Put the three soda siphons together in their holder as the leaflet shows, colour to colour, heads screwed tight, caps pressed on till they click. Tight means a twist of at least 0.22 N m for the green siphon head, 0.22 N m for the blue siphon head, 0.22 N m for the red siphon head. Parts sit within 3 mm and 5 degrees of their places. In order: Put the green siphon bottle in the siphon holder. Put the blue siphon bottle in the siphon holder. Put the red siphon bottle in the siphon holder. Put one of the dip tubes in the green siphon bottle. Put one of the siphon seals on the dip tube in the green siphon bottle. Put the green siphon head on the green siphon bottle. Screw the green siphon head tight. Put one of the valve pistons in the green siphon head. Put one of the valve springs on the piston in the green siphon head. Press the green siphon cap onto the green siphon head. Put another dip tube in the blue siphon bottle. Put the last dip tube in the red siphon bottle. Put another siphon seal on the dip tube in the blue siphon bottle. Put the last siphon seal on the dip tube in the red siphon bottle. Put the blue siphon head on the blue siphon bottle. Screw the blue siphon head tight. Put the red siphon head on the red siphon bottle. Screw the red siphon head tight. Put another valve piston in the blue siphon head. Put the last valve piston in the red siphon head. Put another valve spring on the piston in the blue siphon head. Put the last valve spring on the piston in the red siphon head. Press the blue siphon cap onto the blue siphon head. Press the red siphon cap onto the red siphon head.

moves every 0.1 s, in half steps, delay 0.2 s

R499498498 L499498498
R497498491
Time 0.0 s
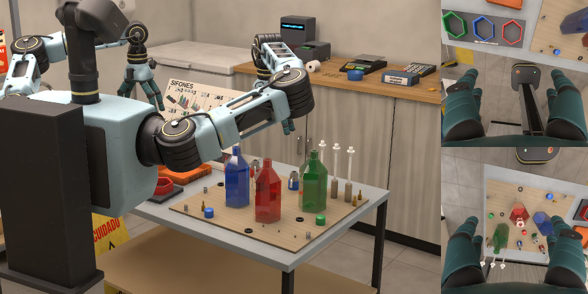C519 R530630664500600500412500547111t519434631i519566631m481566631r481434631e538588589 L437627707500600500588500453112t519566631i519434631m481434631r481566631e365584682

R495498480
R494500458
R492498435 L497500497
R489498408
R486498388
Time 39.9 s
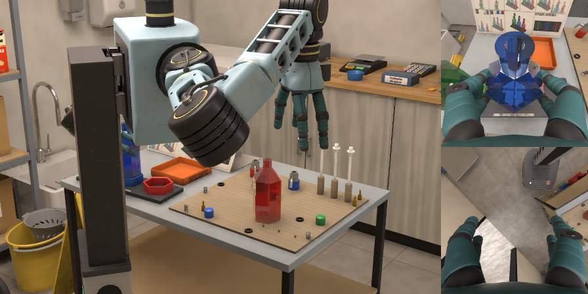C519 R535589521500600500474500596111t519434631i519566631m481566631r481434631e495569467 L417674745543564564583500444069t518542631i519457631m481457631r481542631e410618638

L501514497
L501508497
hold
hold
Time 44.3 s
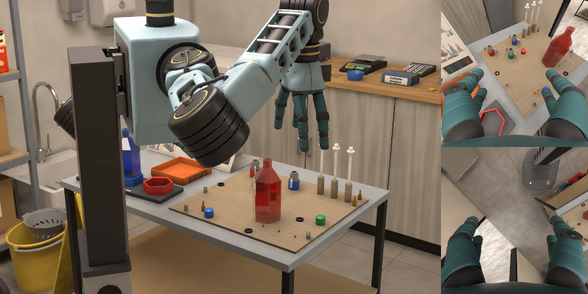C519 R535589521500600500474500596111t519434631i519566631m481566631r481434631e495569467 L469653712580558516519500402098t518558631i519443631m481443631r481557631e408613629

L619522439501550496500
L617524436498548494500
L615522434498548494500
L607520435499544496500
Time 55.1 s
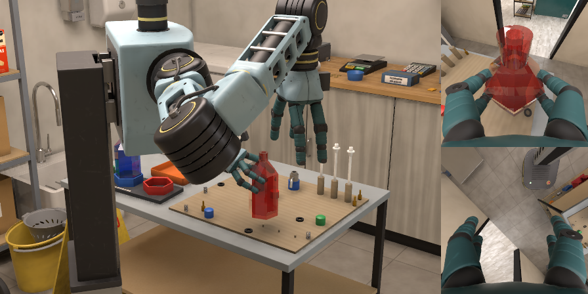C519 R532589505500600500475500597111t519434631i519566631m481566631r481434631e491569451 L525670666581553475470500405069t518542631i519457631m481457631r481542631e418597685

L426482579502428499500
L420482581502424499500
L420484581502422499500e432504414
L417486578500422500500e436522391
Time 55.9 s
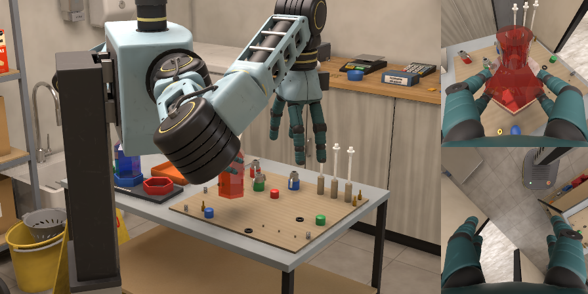C519 R532589505500600500475500597111t519434631i519566631m481566631r481434631e491569451 L501666693573554543551500414069t518542631i519457631m481457631r481542631e397596661

L409492568502420499500
L408496564502420499500
L407496562502420499500
L407498560502420499500
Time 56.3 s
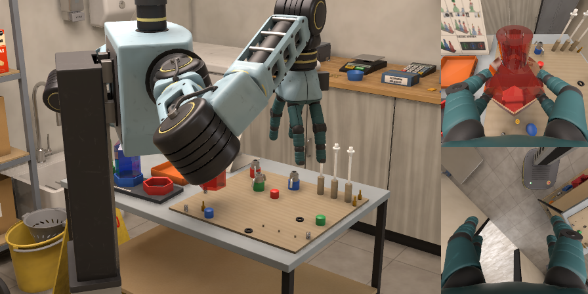C519 R532589505500600500475500597111t519434631i519566631m481566631r481434631e491569451 L486665706547553570583500444069t518542631i519457631m481457631r481542631e395602646

L406500558500420500500
L403502557500422500500
L400502554500422500500
L400504552502422499500
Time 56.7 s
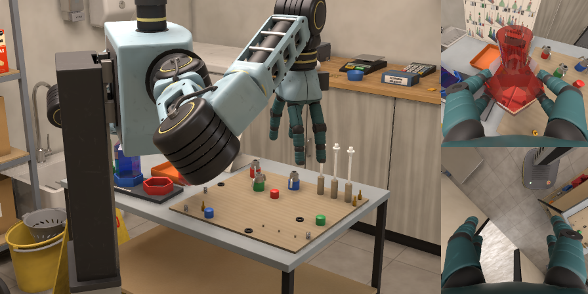C519 R532589505500600500475500597111t519434631i519566631m481566631r481434631e491569451 L472665715516553583598500481069t518542631i519457631m481457631r481542631e398608639

L406506546502426499500
L415506540502434499500
L434504529502448499500
L452502519500462500500
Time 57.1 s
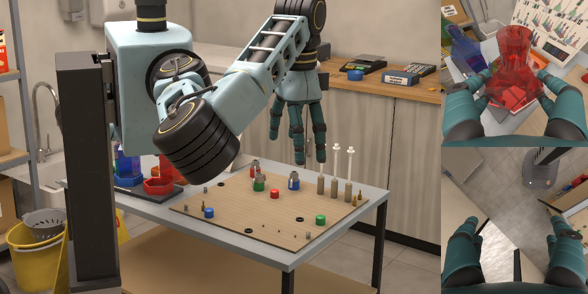C519 R532589505500600500475500597111t519434631i519566631m481566631r481434631e491569451 L455667724481554582597500523069t518542631i519457631m481457631r481542631e405617636

L472498510501476502500
L483496506
L492496503
L498496501502498499500
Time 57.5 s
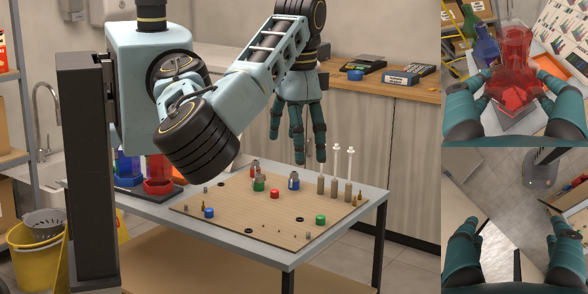C519 R532589505500600500475500597111t519434631i519566631m481566631r481434631e491569451 L446668728463554576590500544069t518542631i519457631m481457631r481542631e411622636

hold
hold
hold
hold
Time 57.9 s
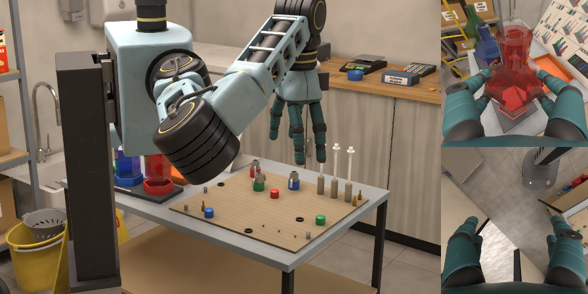C519 R532589505500600500475500597111t519434631i519566631m481566631r481434631e491569451 L446667728462553576590500545069t518542631i519457631m481457631r481542631e411622636

L499500498
L497502499
L497508499
L497512499
L499516498
L499520496500498500500
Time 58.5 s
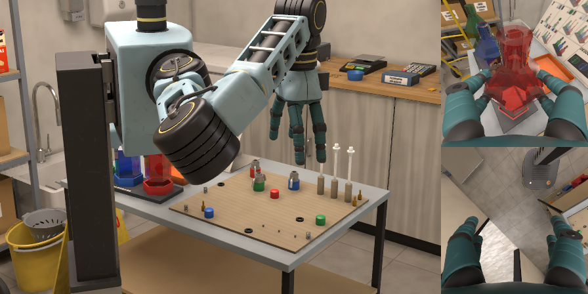C519 R532589505500600500475500597111t519434631i519566631m481566631r481434631e491569451 L446668728462553576590500545069t518542631i519457631m481457631r481542631e412623636

L499524496e506502504
L499526498t501465493m499554480r499448482
L499528498
L501530497
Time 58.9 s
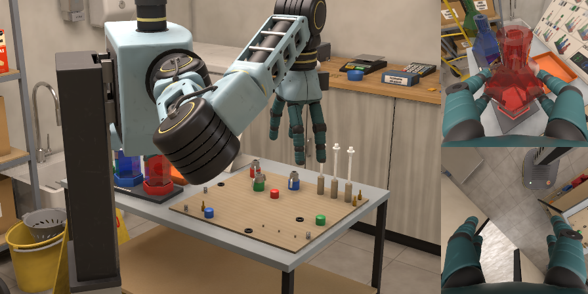C519 R532589505500600500475500597111t519434631i519566631m481566631r481434631e491569451 L446672728462553576589500545069t518542631i519457631m481457631r481542631e413623637

L501526497
L499522498
L500514500
L500508500
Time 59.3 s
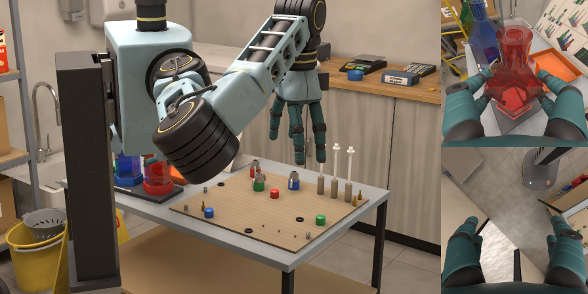C519 R532589505500600500475500597111t519434631i519566631m481566631r481434631e491569451 L446678728462553576589500545069t519542631i519457631m481457631r481542631e414624637

hold
hold
hold
hold
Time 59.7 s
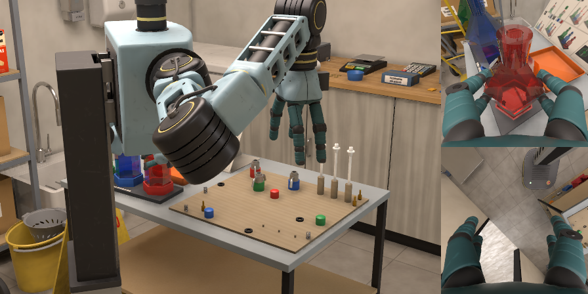C519 R532589505500600500475500597111t519434631i519566631m481566631r481434631e491569451 L446679728462553576589500545069t519542631i519457631m481457631r481542631e415624637

L500502500t500482498i500529495m500530495r500472495
Lt499500500i500501500m500501500r500501500
Lt500502500i500498500m500498500r500502500
Lt500504500i500496500m500496500r500504500
Lt500510500i500490500m500490500r500509500
Lt500515500i500485500m500485500r500515500
Lt500510500i500490500m500490500r500511500
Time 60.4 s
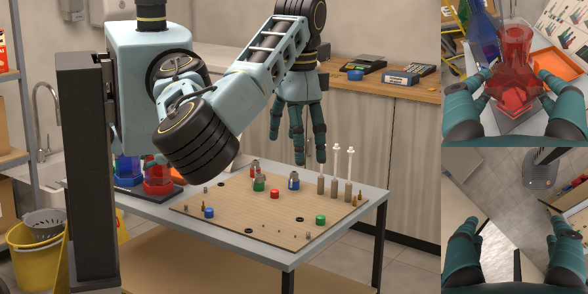C519 R532589505500600500475500597111t519434631i519566631m481566631r481434631e491569451 L446679728462553576589500545079t519548631i519452631m481452631r481547631e415624637

Li500496500r500505500
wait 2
L501498497m500501500
L502492493
L507482485
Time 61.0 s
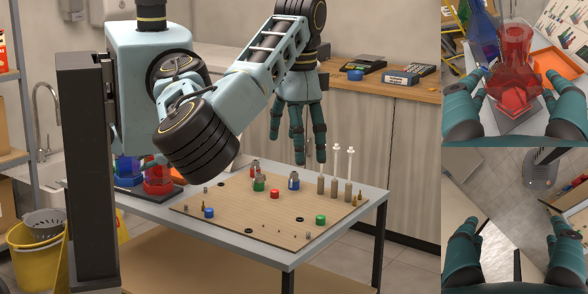C519 R532589505500600500475500597111t519434631i519566631m481566631r481434631e491569451 L446679728462553576589500545098t518558631i519443631m481442631r481557631e415624637

L512470475
L519458464
L523448456
L525440451e488492477
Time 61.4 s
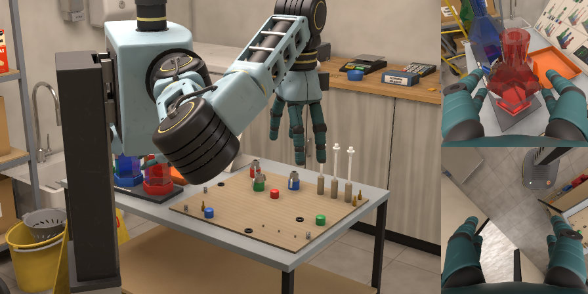C519 R532589505500600500475500597111t519434631i519566631m481566631r481434631e491569451 L447676725462553576589500545098t518558631i519443631m481443631r481557631e414624634

L527438450
L525440451
L523446456
L517454464
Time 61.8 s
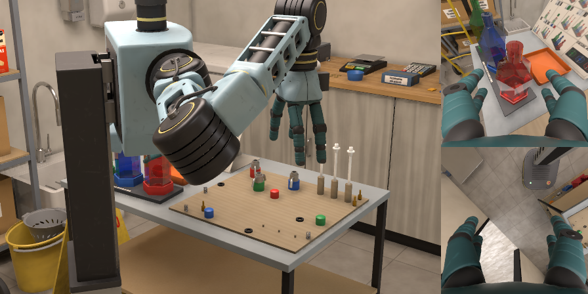C519 R532589505500600500475500597111t519434631i519566631m481566631r481434631e491569451 L451666717462553576589500545098t518558631i519443631m481443631r481557631e412623630

L512466475
L509480484501500502500
L504490492
hold
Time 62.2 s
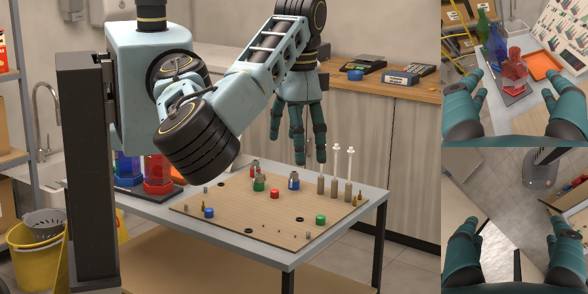C519 R532589505500600500475500597111t519434631i519566631m481566631r481434631e491569451 L454659711462553576589500545098t518558631i519443631m481443631r481557631e412622628

hold
hold
L511500502500504500500t500493501i500505500m500506500r500495500
L527496503500508500500t500487501i500511500m500512500r500489500
L551492506500514500500t500488500i500511500r500489500e512510523
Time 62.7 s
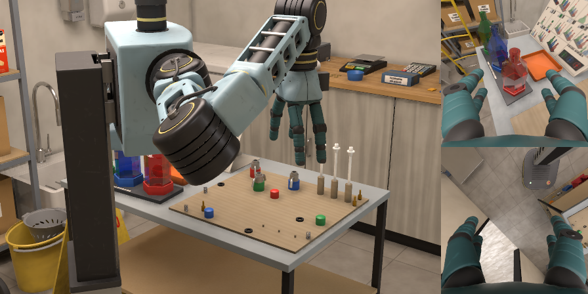C519 R532589505500600500475500597111t519434631i519566631m481566631r481434631e491569451 L455658710462553576589500545096t518556631i519444631m481444631r481556631e412622627

L573488508500520500500t500489500i500511500m500511500r500489500e519516531
L597484511502528499500t500490500i500511500m500511500r500489500e527520541
L614482511502532499500t500489500i500511500m500511500r500489500e537524546
L625480511502536499500t500489500i500511500m500511500r500489500e543526551
